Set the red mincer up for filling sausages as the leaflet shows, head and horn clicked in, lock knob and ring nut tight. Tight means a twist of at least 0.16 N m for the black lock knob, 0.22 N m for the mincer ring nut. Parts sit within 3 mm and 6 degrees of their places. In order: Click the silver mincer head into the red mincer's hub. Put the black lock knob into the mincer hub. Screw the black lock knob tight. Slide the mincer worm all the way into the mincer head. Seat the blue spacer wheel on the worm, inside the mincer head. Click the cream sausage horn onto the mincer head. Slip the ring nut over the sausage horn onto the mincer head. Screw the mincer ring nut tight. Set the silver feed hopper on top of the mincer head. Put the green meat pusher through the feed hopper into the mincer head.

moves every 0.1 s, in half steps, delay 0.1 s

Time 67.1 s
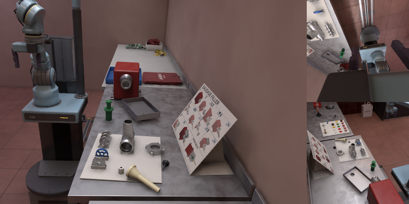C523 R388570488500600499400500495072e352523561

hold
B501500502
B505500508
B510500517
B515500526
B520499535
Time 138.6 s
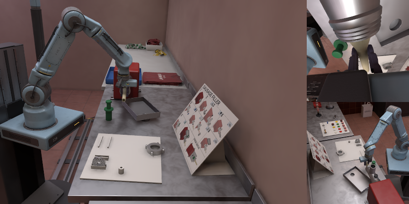C523 R465629574500600499600500504020e409527544

R499498492
R499498490
R499498492
R499498492500498500500
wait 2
R499500498500500500500
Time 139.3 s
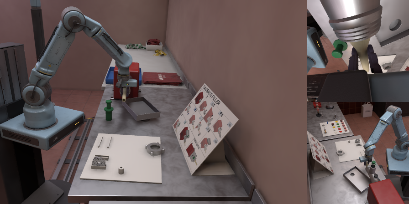C523 R465629574500600500600500505020e409527543

hold
hold
hold
R500500500
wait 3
R500500500500500500520
hold
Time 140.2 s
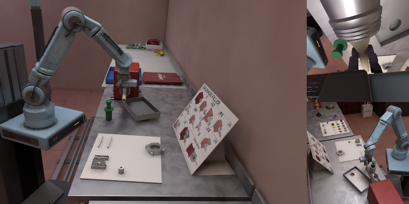C523 R465629574500600500600500505020e409527543

hold
hold
hold
hold
R498474494
R499448484499504498500
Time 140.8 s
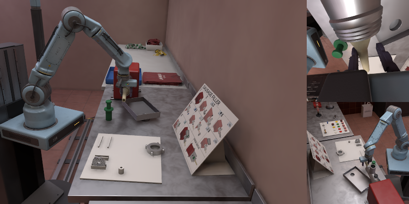C523 R465629574500600500600500505040e409527543

R512436454500528494500
R531442424501558491500
R546474400502578487500
R554508386505588484488
R556540386509588484500
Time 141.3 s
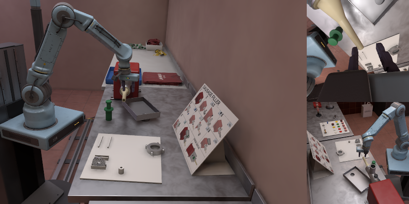C523 R472617555509600499591492459040e401523537

R553558389513588483500
R553566389512588481500
R553564391511584482500
R554564388512586481500
R553564389512586481500
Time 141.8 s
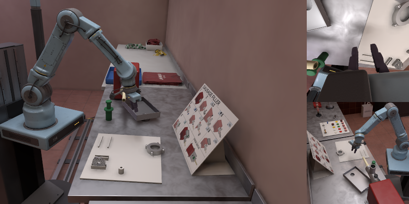C523 R485631527522597498536490407028e412528532

R549564392511584483500
R547562403509574484500
R535554437507546489500
R521542469502520495500
R512524492499506498500
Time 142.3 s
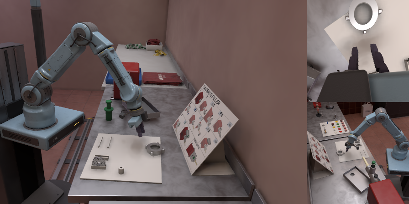C523 R497647501532594489468500405028e428540525

R504512501
hold
hold
R500500500
hold
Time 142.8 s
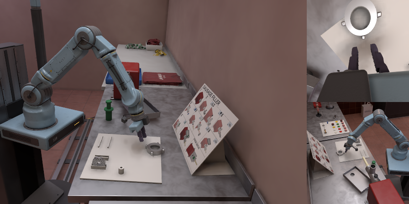C523 R499651499532594488466500406028e430543524

R502502499500500500495
R504514494
R506528487
R509536482
R509534484
R509532489
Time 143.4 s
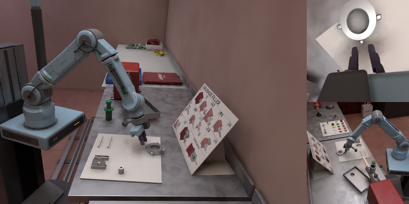C523 R500656497532594488465500406023e433546522

R506524494
R502514495
hold
hold
hold
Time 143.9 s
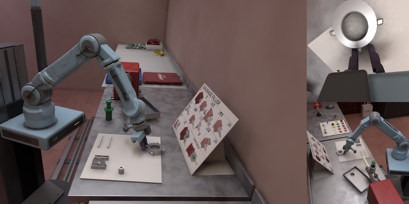C523 R501661495532594488466500406023e436550519

R500500500500500500477
hold
hold
hold
hold
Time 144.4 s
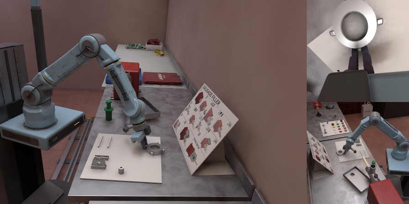C523 R501661495532594488466500406010e436550519

hold
hold
hold
R500474500502500499500
R498450505505502502500
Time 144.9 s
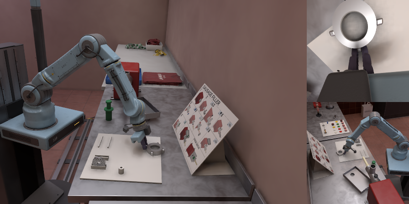C523 R501661495532594489465501406009e435549519

R486438522522514507500
R475440543541526513500
R467440552553532518500
R465440557558534520500
R465440559560534521500e468480475
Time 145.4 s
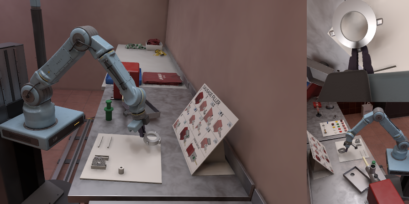C523 R496646503523597509450520416009e427542515

R465440557558534522500
R464440561558534527500
R462446562557532529500
R459450565556530534500
R455450566554526541500
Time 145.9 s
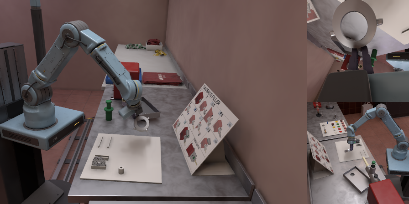C523 R487631519512583554421541455009e419537510

R455456566552522546500
R455460566552520547500
R455462566550518546500
R456464570546516548500
R467474583533510535500
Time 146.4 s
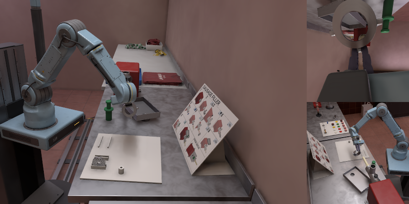C523 R473618539498546589401512492009e418537508

R481488593519506519500
R490494601
R493498597
R493500597
R495500597
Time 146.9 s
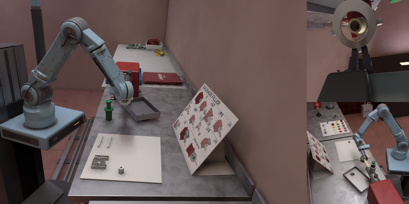C523 R469615563497534594400500496009e419535516

R496500575
R496500550
R498498526
R499498511
R501500502
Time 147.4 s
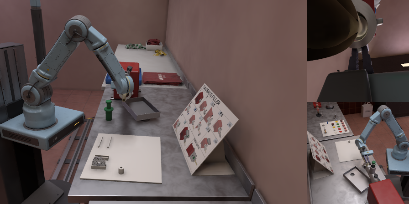C523 R468615581497534594400500496009e420534525

R500500500
hold
hold
R496500512500498500500
R493500522
R493500523
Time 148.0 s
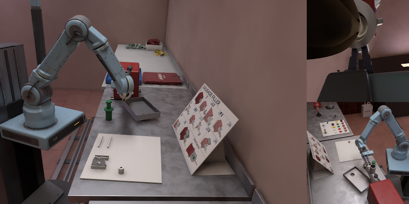C523 R468615583496534594400500495009e420534527

R497500516
R499500509502498499500
R501498504501498504500
R507500502501500516500
R513502502500500532500
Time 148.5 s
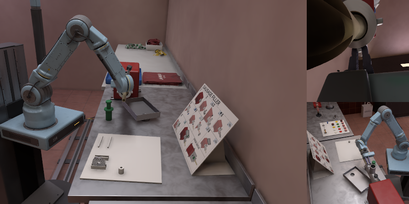C523 R468615586495534594400497495009e421534528

R520506504499500551500
R525510504497500565500
R522510503499500558500
R516510503500500542500
R510506503500500523500
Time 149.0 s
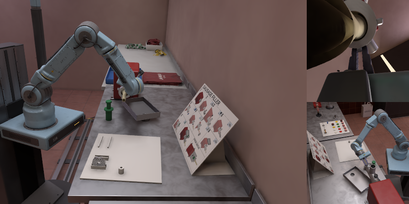C523 R472617586480530593411455495009e429541529

hold
hold
R501502502502500499510
hold
hold
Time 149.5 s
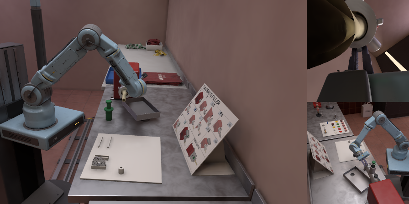C523 R473618586476528593416446495009e431543529

hold
hold
hold
R509496482
R512490466497500497500
R496474470484498484500
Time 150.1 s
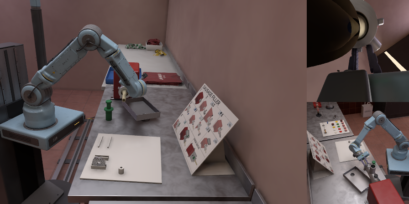C523 R474617585476528593416446495019e432543528

R473456490471496470500
R453452506460492459500
R444464511457490456481
R436480516456488458500
R432500517455488461500
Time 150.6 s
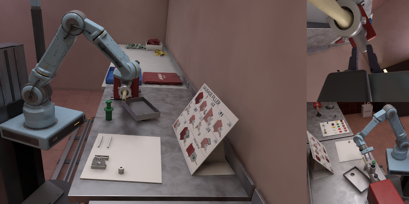C523 R464608583486562577403476502014e404524537

R444538511459488466500
R463568502467488473500
R478568499480492486500
R487548500
R511510501
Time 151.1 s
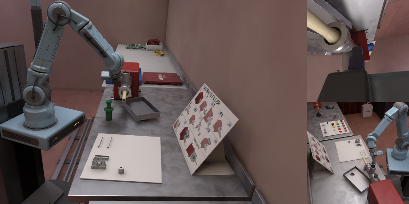C523 R453619585498583555400500496000e396521542

R532478502
R547468503
R558480503
R563492504
R563498504
